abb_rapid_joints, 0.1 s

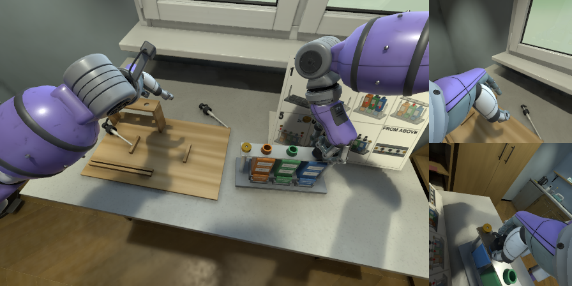R joints 117 38 -116 89 104 -103 -165, 435 -249 163, 0 0 -100, -83 -55 0, 30, tips 15 24 125, 24 69 126, 7 69 125, -10 40 66. L joints 58 43 -39 126 17 -87 108, 540 156 244, 44 -45 -78, -71 -70 0, 26, tips 15 -18 125, 15 -75 125, 6 -43 74, -10 -40 66. Torso joints 456. Base. Head 3 54. Camera 148 4 572, 58 3 -81, 5 -100 0
T_ROB_R: MoveAbsJ [117.3,37.6,-116.0,88.8,104.1,-102.5,-164.9], vmax, fine, tool0;
T_ROB_R: g_MoveTo 30.3;
T_ROB_R: Set_thumb [15.4,24.0,124.7];
T_ROB_R: Set_index [23.7,69.3,125.5];
T_ROB_R: Set_middle [6.6,69.3,125.2];
T_ROB_R: Set_ring [-9.7,39.9,65.7];
T_ROB_L: MoveAbsJ [57.9,43.5,-39.5,126.1,16.7,-86.8,108.0], vmax, fine, tool0;
T_ROB_L: g_MoveTo 26.3;
T_ROB_L: Set_thumb [15.1,-18.1,124.7];
T_ROB_L: Set_index [15.2,-75.3,125.2];
T_ROB_L: Set_middle [6.4,-43.3,74.3];
T_ROB_L: Set_ring [-9.8,-39.9,66.0];
Set_torso [456.1];
Set_base [0.0,0.0,0.0];
Set_head [2.9,54.3];

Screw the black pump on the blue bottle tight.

T_ROB_R: g_MoveTo 22.3;
T_ROB_R: Set_thumb [14.9,26.3,124.8];
T_ROB_R: Set_index [23.7,63.3,125.6];
T_ROB_R: Set_middle [6.6,64.4,125.2];
T_ROB_R: Set_ring [-9.7,39.9,65.8];
T_ROB_L: g_MoveTo 26.6;
T_ROB_L: Set_index [15.2,-74.6,125.2];
T_ROB_L: Set_middle [6.5,-43.3,73.8];
T_ROB_L: Set_ring [-9.8,-39.9,66.1];
Set_base [0.0,-0.1,0.0];
Set_head [2.8,54.2];
